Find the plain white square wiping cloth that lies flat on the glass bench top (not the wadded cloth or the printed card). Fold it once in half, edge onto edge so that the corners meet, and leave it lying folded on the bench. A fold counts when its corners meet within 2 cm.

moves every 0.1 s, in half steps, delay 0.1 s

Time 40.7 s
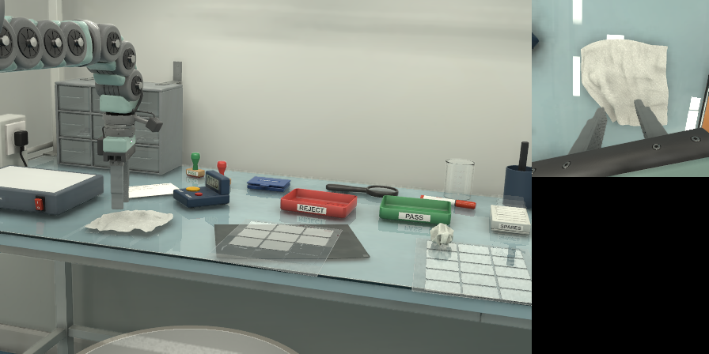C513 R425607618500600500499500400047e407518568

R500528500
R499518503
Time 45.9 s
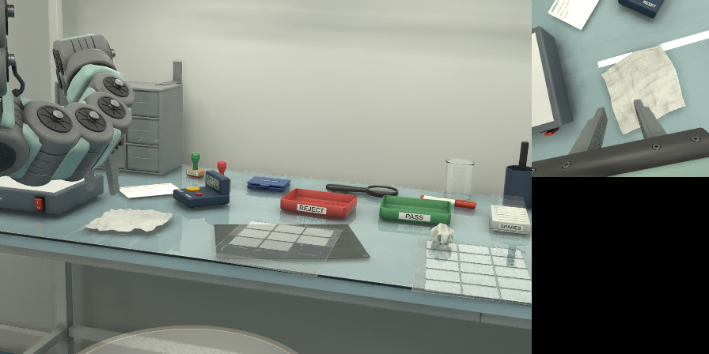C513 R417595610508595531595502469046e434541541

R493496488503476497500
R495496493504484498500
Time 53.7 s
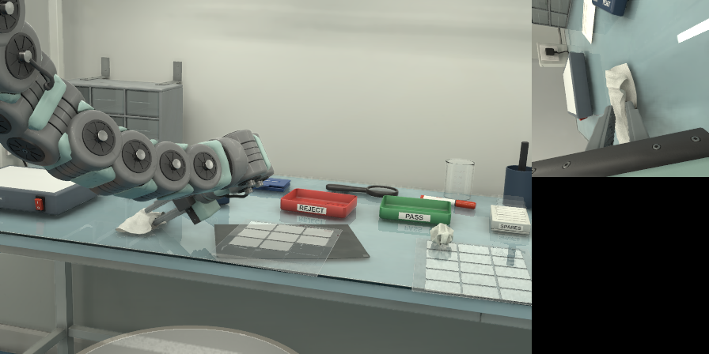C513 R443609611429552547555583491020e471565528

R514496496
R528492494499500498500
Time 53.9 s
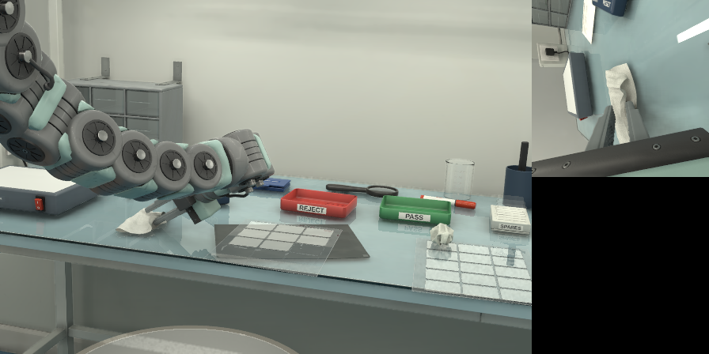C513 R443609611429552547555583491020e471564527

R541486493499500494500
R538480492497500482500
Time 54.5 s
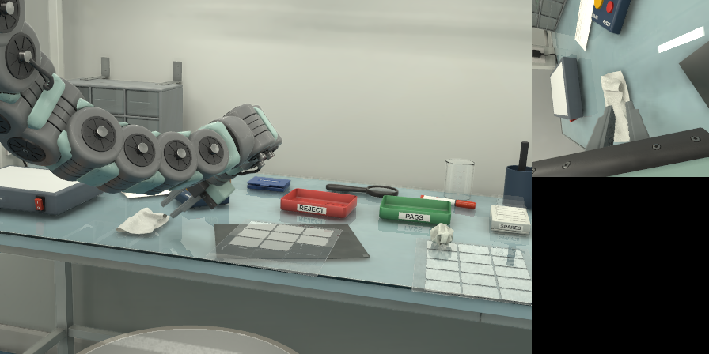C513 R453603608440566545569571489020e474558525

R518474486495498467500
R521474482495498467500
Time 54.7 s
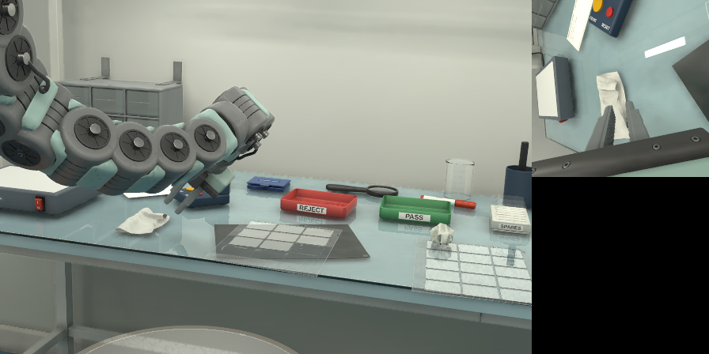C513 R455601606449574544578561487020e473554523

R518476481495500467500
R515478478495500467500
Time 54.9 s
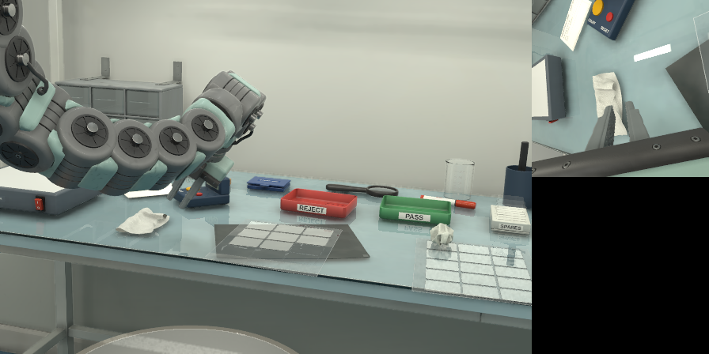C513 R458598605458581542585551486020e473550522

R515478478493500468500
R512478482494500472500
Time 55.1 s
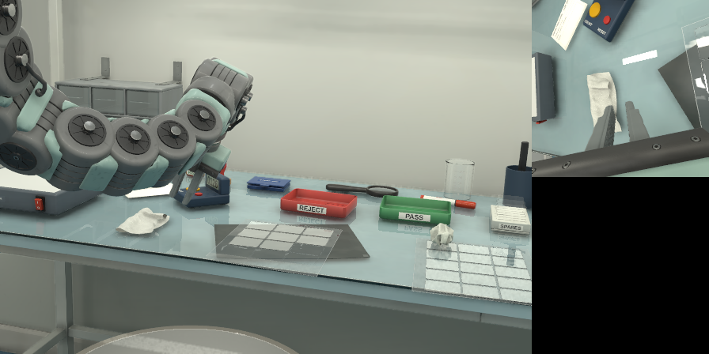C513 R459596602469586541591540485020e472547520

R510480487496500476500
R504488489497500484500
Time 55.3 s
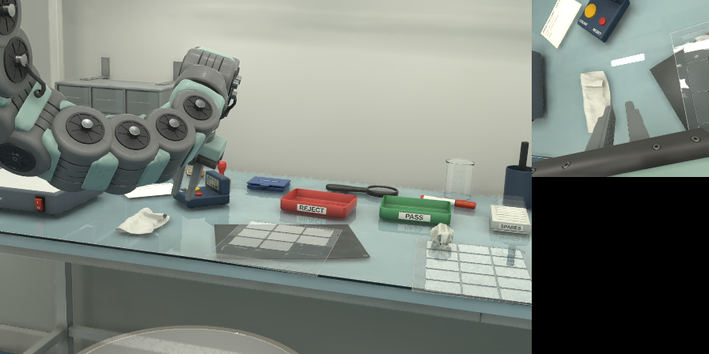C513 R460593600479590539594529484020e471544519

R504492494498500490500
R503496497
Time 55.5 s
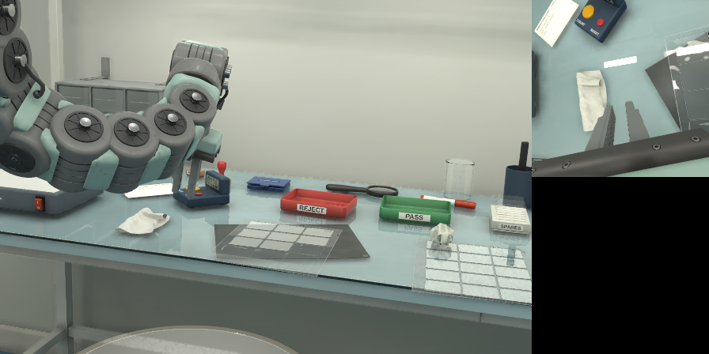C513 R461592599484591538596523484020e470542519

hold
hold
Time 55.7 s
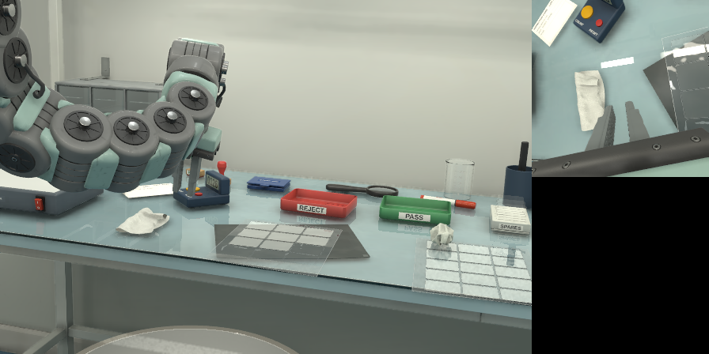C513 R461591598487592537597520484020e470541519

R497500503500496500514
R494500507497492499500
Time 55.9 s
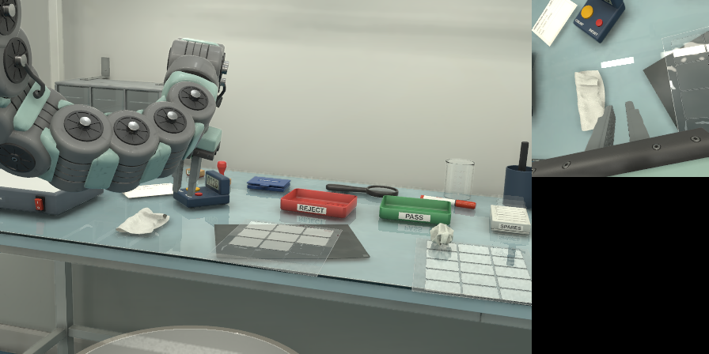C513 R461591598487592537597520484020e470541519

R490502511496484495500
R485504515494476492500
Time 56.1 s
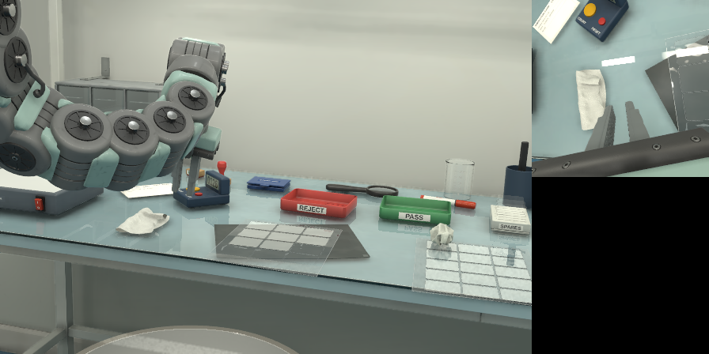C513 R461591599486592536597520486020e470541520

R480506519493470490500
R480508524492468491500
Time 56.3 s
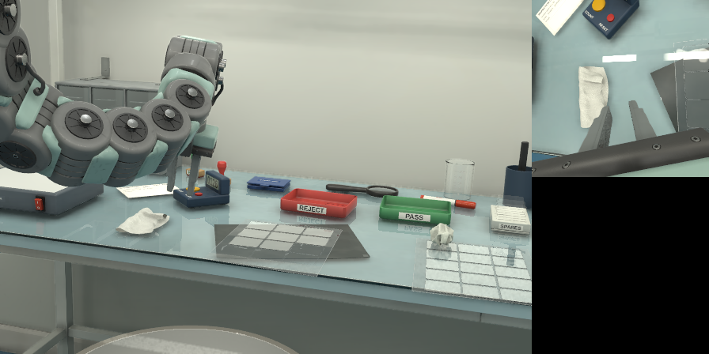C513 R459592600486593533598517495030e468541524

R480510524491466489500
R479510522491464489500
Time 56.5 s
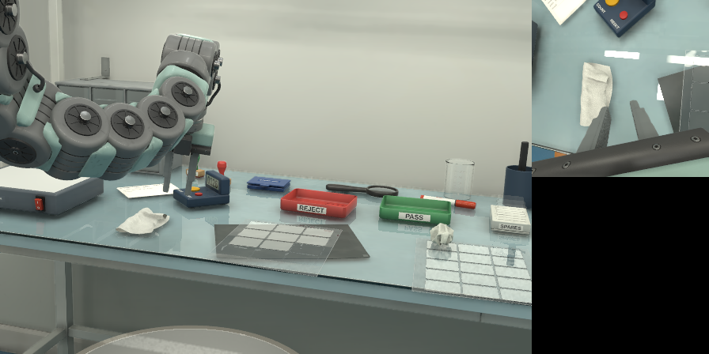C513 R457593604485595528599513509034e465540530

R481512521491464489500e453484553
R481512521493464488500e452484549
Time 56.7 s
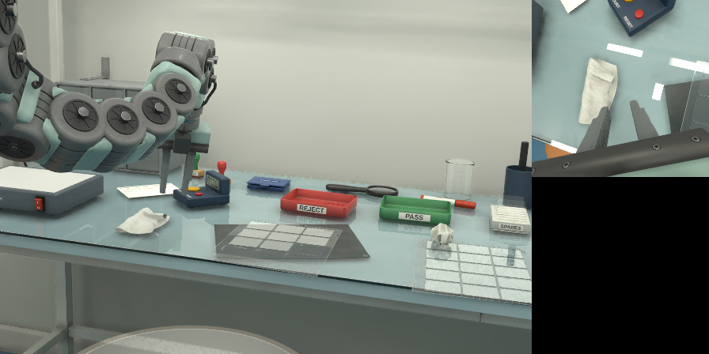C513 R455594606485596523597510522034e460539536

R481514521493466488500e448486546
R483514521493466488500e443484551
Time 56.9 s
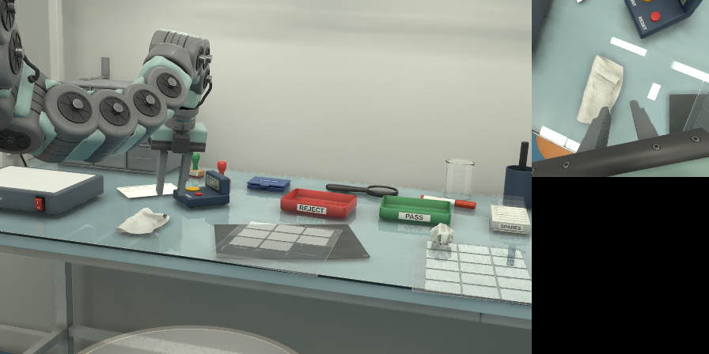C513 R452596608486597518594507535034e455537542

R485514520493466488500e441482550
R486514517493464488500e441482545
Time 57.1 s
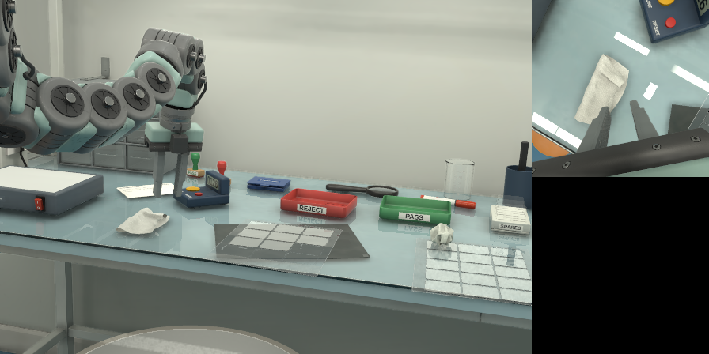C513 R451597610487598515590505543034e450536547

R487516516493464488500e438480548
R486516517493466488500e439482546
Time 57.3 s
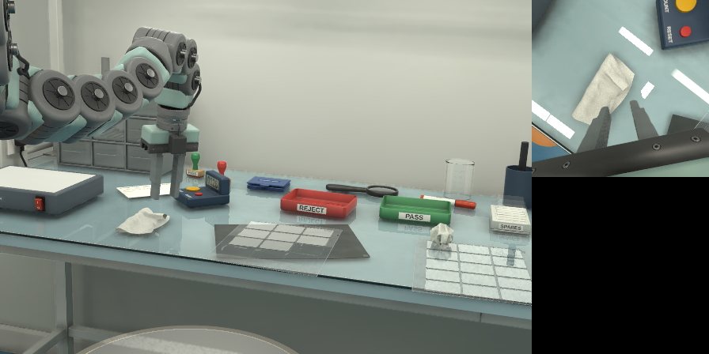C513 R449599612490599510582503557034e444534552

R485520515492466486500e437484547
R487522514492466486500e441486541
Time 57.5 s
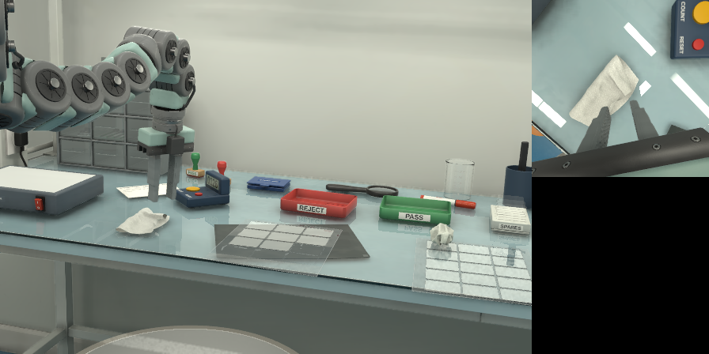C513 R447601614493600506574502567034e437532557

R488522514493470490500e453486531
R490524513496476491500e461492526
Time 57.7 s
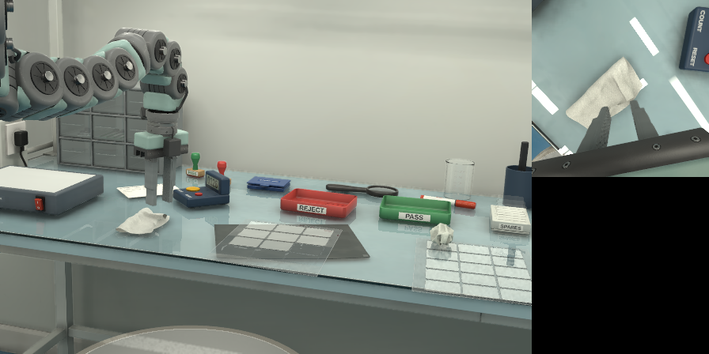C513 R446603615497600502565501576034e431530562

R493522509498488494500e473494518
R492518506499496498500e482494514
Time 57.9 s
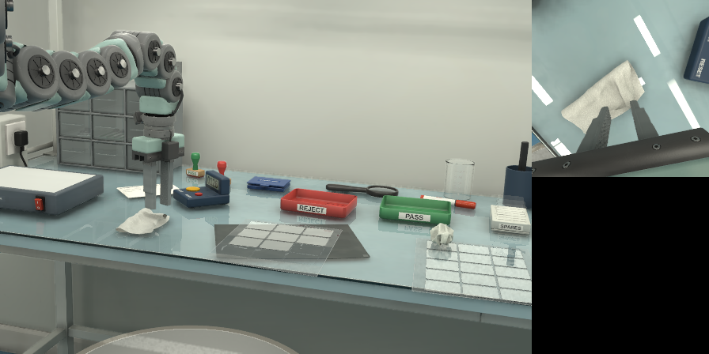C513 R445606617499600500559501581034e427529565

R496508506
hold
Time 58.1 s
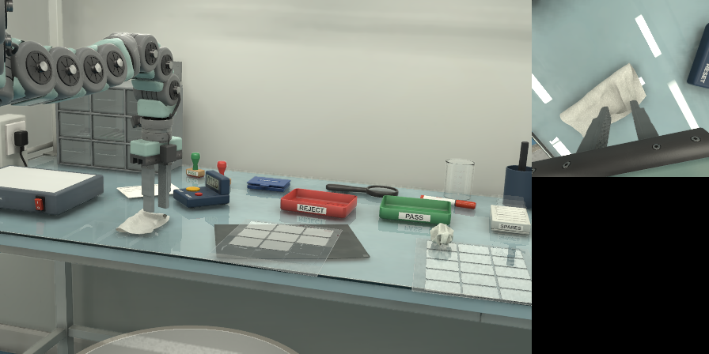C513 R444607618499600500558501581034e425528567

hold
hold
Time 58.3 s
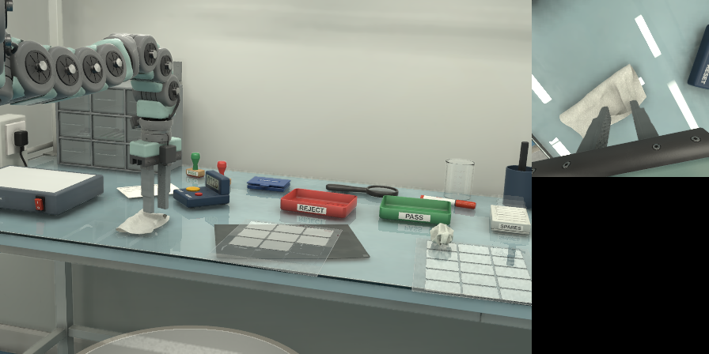C513 R444608617500600500558500581034e425528567

R500506500e497498503
R499514498e491492504
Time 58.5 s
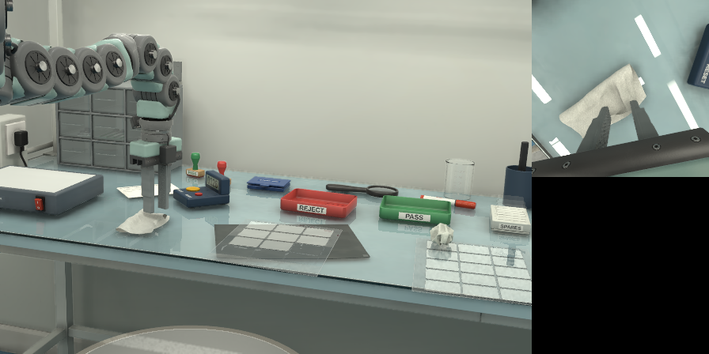C513 R444608617500600500559500581034e425528567

R498516494e486488504
R494514492e484492498
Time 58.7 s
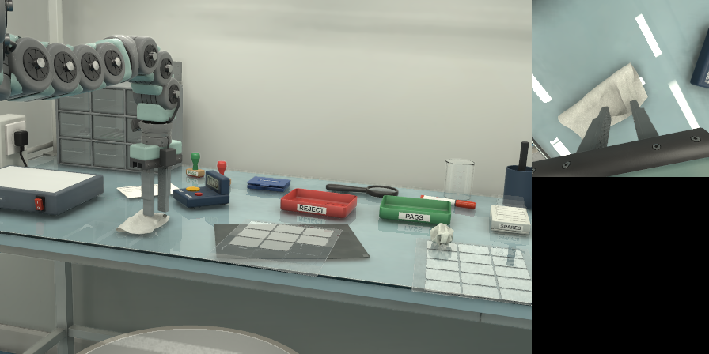C513 R444610617499600500559501581034e424527567

R489512485
R488508483
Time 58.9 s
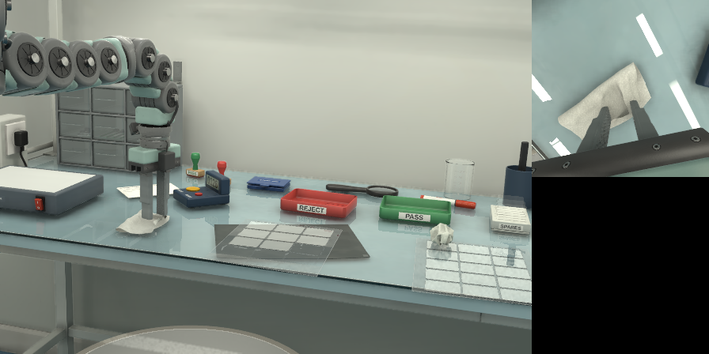C513 R443611616499600500559501581034e422526567

R487506486
R491504489
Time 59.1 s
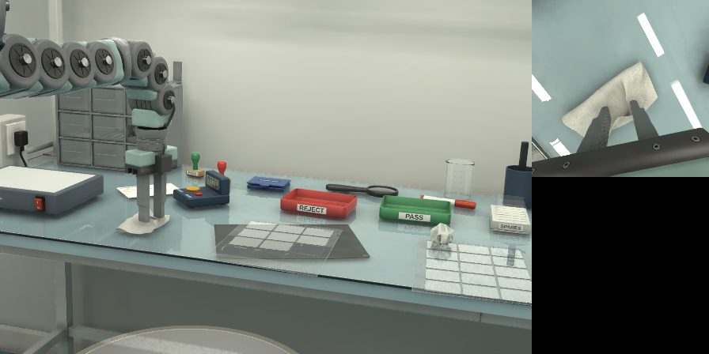C513 R442612614499600500559500581034e421527565

hold
hold
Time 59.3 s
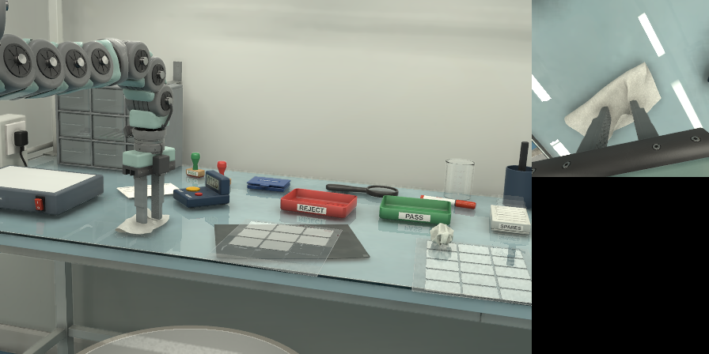C513 R441612613499600500559500581034e419527564

hold
hold
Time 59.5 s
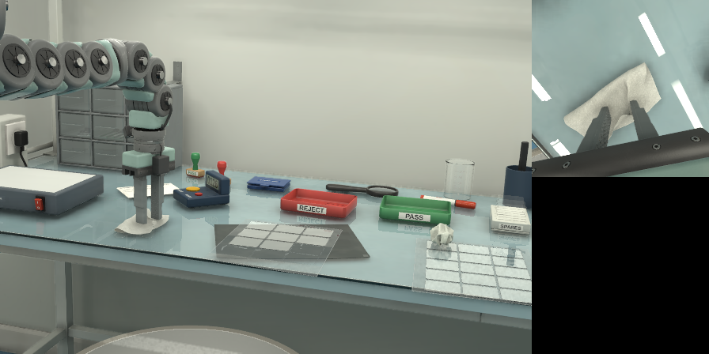C513 R441612613500600500559500581034e419527564

R501502502500490500510
R501504506499480498500
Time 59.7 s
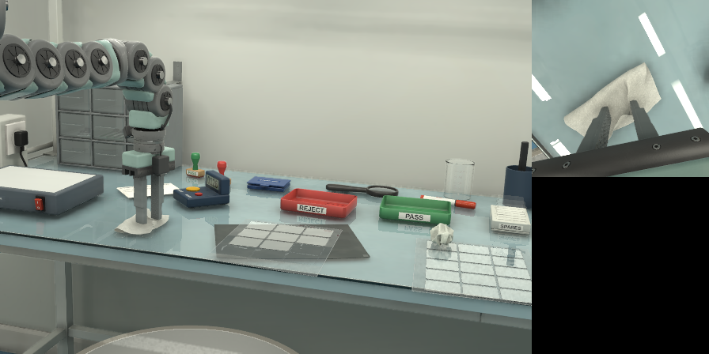C513 R441612613500600500558500581034e419527564

R501504506499482498500
R500504504502490499500
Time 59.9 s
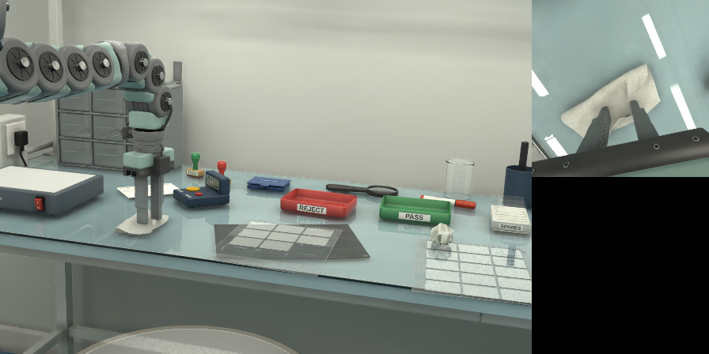C513 R441613614500600500551500586034e420529564

R499506503
R498508501500498500500
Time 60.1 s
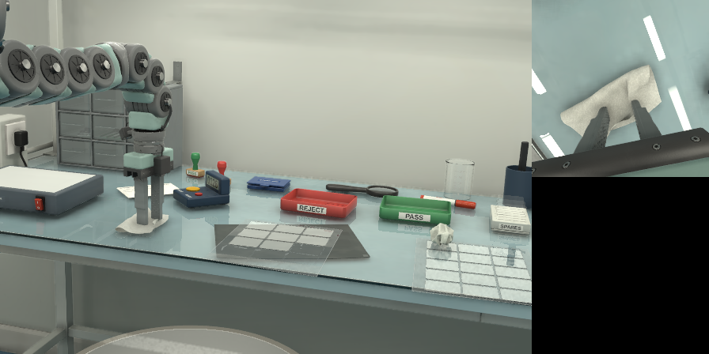C513 R441613614501600500549499587042e420530564

hold
hold
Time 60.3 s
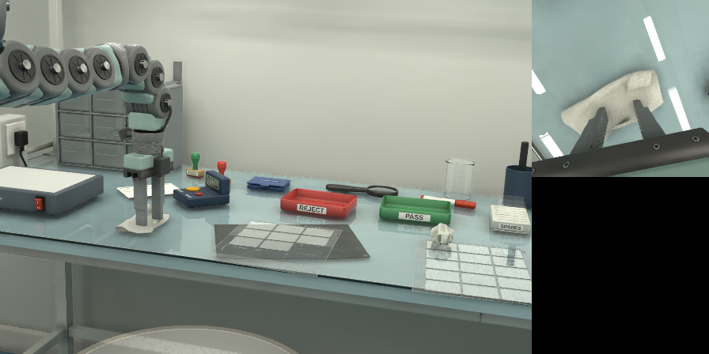C513 R441614615501600500548499588044e420530564

hold
R499506498500500500500
R499510498502500499500
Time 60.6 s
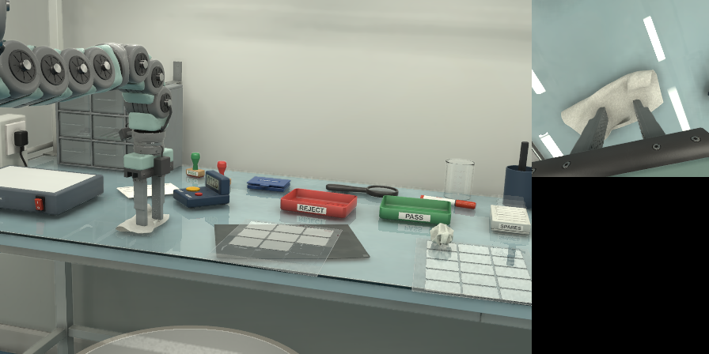C513 R441614615501600501548499588044e420530564

hold
hold
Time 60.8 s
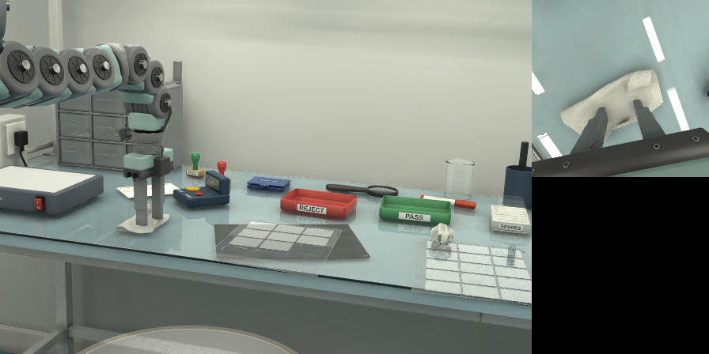C513 R441614615501600501548498588044e420530564

hold
R503512501502500499532
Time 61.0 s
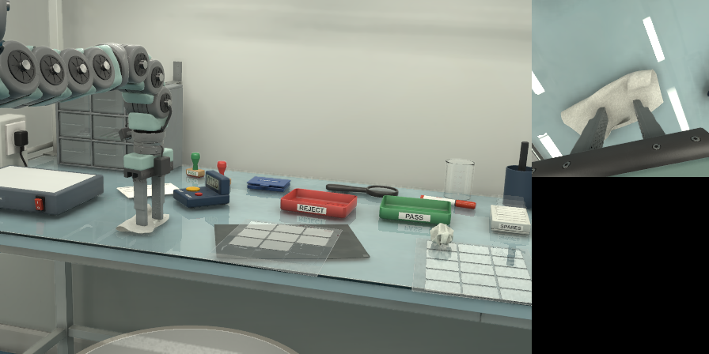C513 R441614615501600501548499588044e420530564

R505514507
R506514508
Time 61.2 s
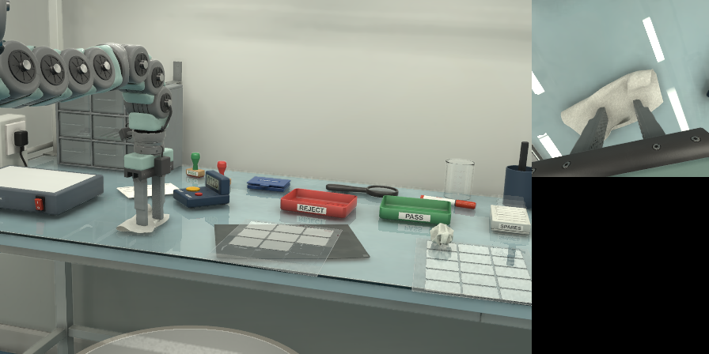C513 R441614615501600501548498588044e420530564

R506516508
R507516506
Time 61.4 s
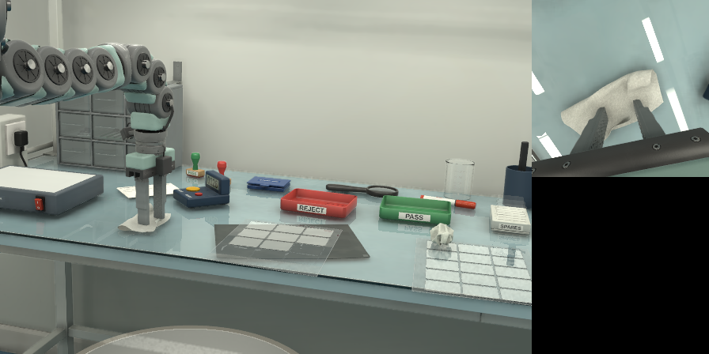C513 R442614616501600501548499588044e421530565

R507516506
hold
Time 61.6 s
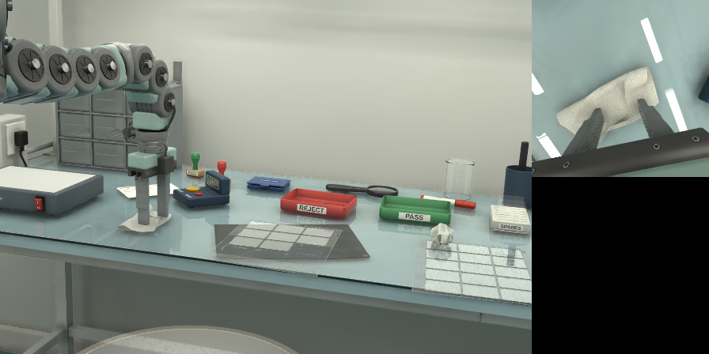C513 R443614618501600501548499588061e422530566

R500516496
hold
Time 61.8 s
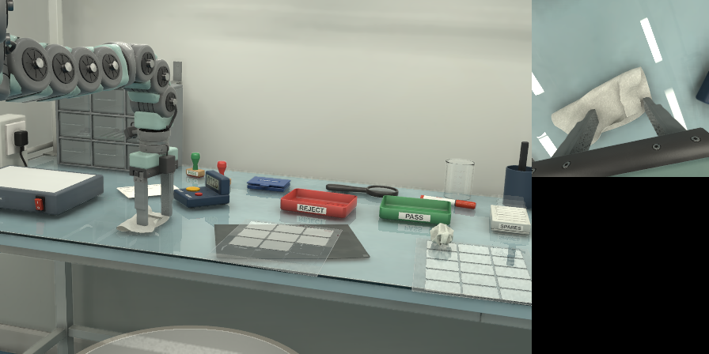C513 R443614619501600501548499588075e422529567

hold
R498506494
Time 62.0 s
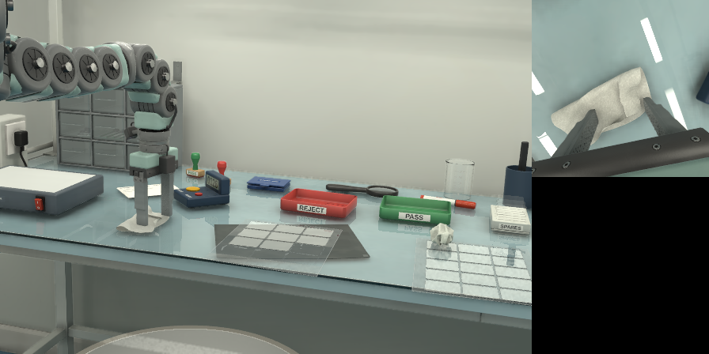C513 R443614619500600501548499588075e422529567

R498496494
R499490498502502499500
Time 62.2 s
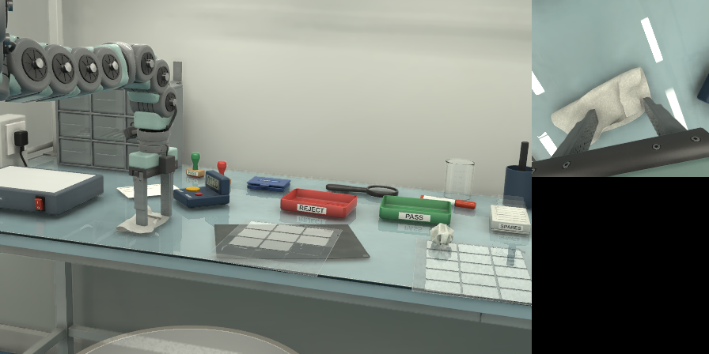C513 R443613618501600501548499588076e422529567

R502488504500502500500
R502492504
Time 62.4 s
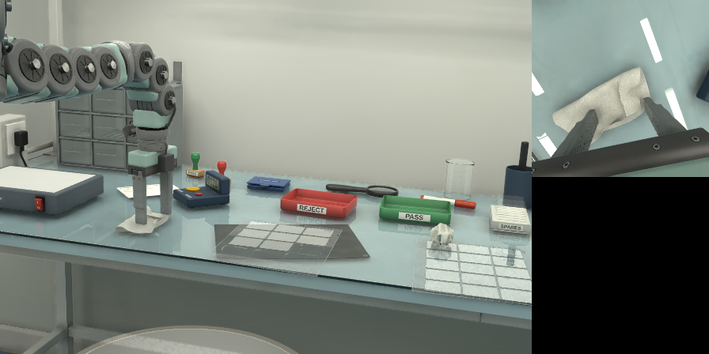C513 R443612618501600501548498588076e422529567

hold
hold
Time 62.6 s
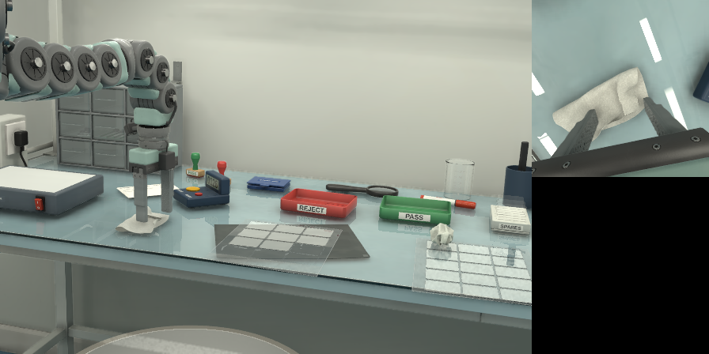C513 R443611618501600501549499587076e422528567

hold
R500492504498500501460
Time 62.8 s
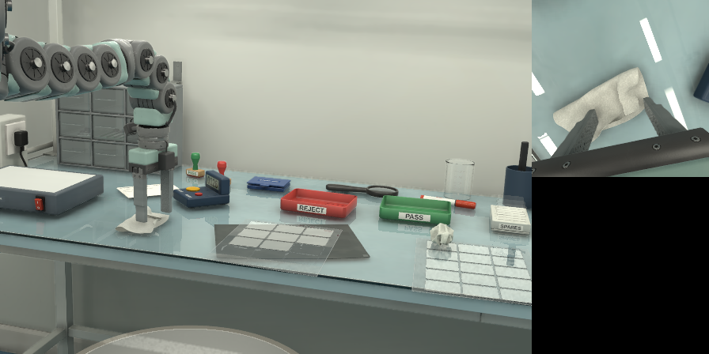C513 R443611618501600501549499587076e422528567

R502486510496500502460
R502488510498500501460
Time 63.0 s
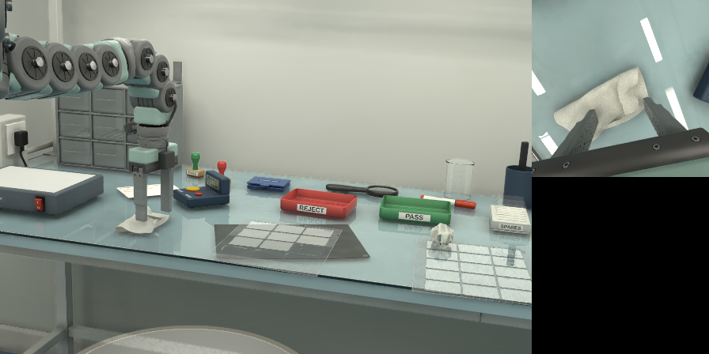C513 R443611619500600500549500587076e422528568

R502498504
R499508498500500500460
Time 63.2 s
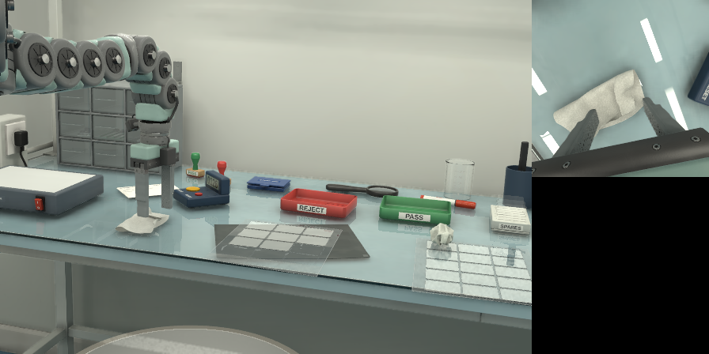C513 R443609620500600500549500587069e423526570

R503512501
R501512502
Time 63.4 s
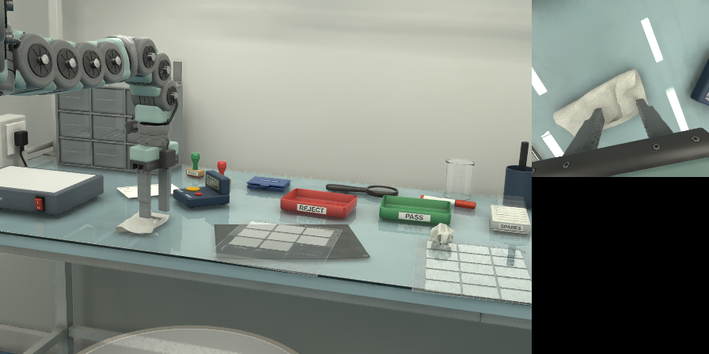C513 R443611619500600500549500587051e423526570

R500514500
R500514500
